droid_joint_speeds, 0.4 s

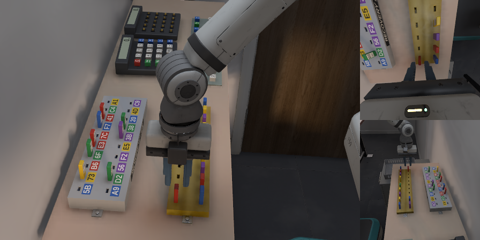R joints -22 32 103 0 45 -71, 554 201 47, 1 1 -100, -100 -6 -1, 23. Torso joints 452. Camera 498 773 636, 8 -78 -62, -99 -12 3

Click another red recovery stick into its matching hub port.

[0.00, 0.04, 0.01, 0.00, -0.05, 0.00, 0.79, 0.000]
